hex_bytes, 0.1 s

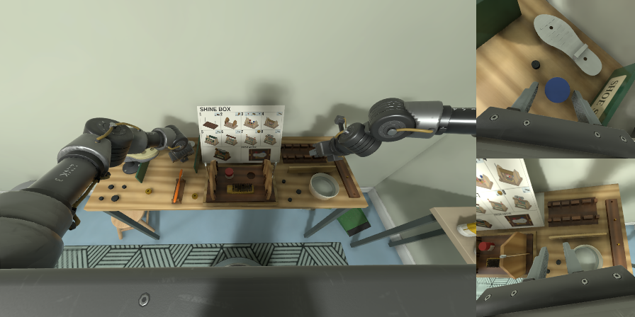R 309 519 417, -9 87 49, 98 0 18, 30. L -300 729 557, -27 85 45, 86 0 51, 66. Base. Camera 1564, 0 80 60, 100 0 0

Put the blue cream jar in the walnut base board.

800800800800800800BAB7F77FF80B800800800742800800800
